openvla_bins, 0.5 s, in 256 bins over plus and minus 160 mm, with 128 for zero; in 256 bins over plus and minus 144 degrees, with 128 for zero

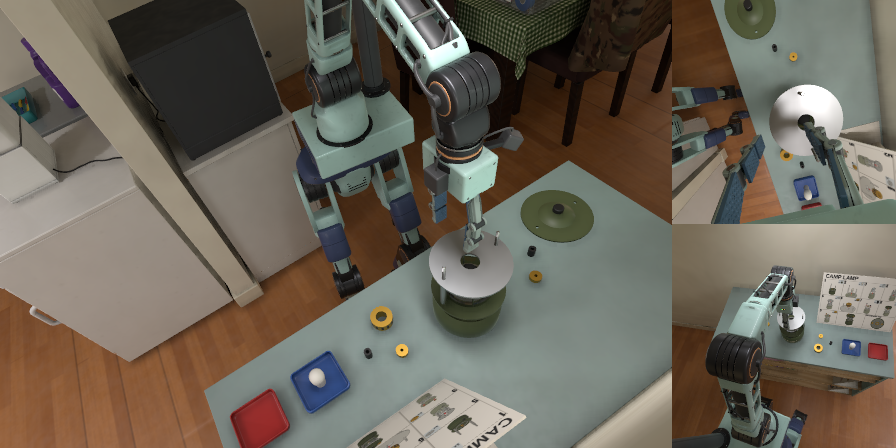R 208 4 720, 19 61 77, 49 62 -61, 70. Base. Camera 1706, -20 -60 -77

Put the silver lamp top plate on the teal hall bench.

134 146 151 128 128 128 129 128 128 128
